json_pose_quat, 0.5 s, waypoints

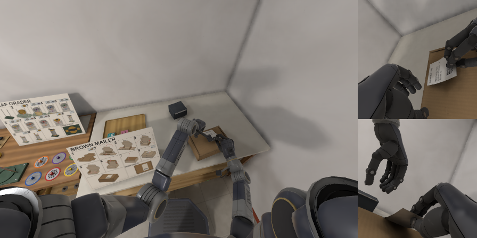R 476 -240 121, 83 26 -49, 50 3 87, 0, tips 15 40 123, 23 50 125, 6 53 125, -11 43 56, -22 42 51. L 501 -135 146, 6 -4 -100, -79 61 -7, 36, tips 15 -21 124, 21 -72 125, 4 -72 125, -13 -73 121, -28 -75 109. Base. Camera 109 -4 760, 64 -2 -77, -3 -100 0
{"right": {"position": [0.476, -0.240, 0.121], "rotation": [0.277, 0.551, 0.663, 0.423], "gripper": 0.000, "thumb": [0.015, 0.040, 0.123], "index": [0.023, 0.050, 0.125], "middle": [0.006, 0.053, 0.125], "ring": [-0.011, 0.043, 0.056], "little": [-0.022, 0.042, 0.051]}, "left": {"position": [0.501, -0.135, 0.146], "rotation": [0.016, -0.440, 0.897, -0.033], "gripper": 0.036, "thumb": [0.015, -0.021, 0.124], "index": [0.021, -0.072, 0.125], "middle": [0.004, -0.072, 0.125], "ring": [-0.013, -0.073, 0.121], "little": [-0.028, -0.075, 0.109]}, "base": [0.000, 0.000, 0.000]}

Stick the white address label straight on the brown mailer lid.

{"right": {"position": [0.468, -0.243, 0.092], "rotation": [0.234, 0.578, 0.698, 0.352], "thumb": [0.015, 0.050, 0.120], "index": [0.022, 0.044, 0.122], "middle": [0.005, 0.049, 0.122], "little": [-0.022, 0.041, 0.051]}, "left": {"position": [0.536, -0.211, 0.112], "rotation": [0.004, -0.410, 0.912, -0.011], "little": [-0.027, -0.075, 0.109]}, "base": [0.000, 0.000, 0.001]}
